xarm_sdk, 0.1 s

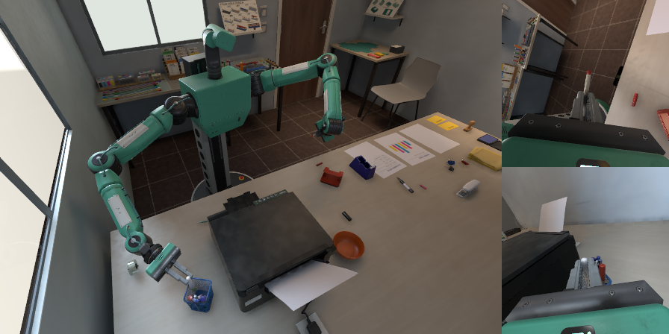R 734 -557 166, 90 38 -20, 38 -92 -5, 12. L 483 366 213, -64 42 -65, 71 0 -70, 8. Base. Camera 1121 -571 927, -60 44 -67, 61 80 -2
right.set_servo_cartesian([734.2, -556.7, 166.1, -167.3, -77.9, 10.2])
right.set_gripper_position(94)
left.set_servo_cartesian([482.5, 366.0, 212.9, -132.8, -17.4, 72.4])
left.set_gripper_position(64)
base.move(0.0, 0.0, 0.0)

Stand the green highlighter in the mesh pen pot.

right.set_servo_cartesian([732.3, -557.2, 142.2, -167.2, -77.6, 10.1])
right.set_gripper_position(76)
left.set_servo_cartesian([482.4, 366.1, 213.0, -132.8, -17.4, 72.3])
left.set_gripper_position(63)
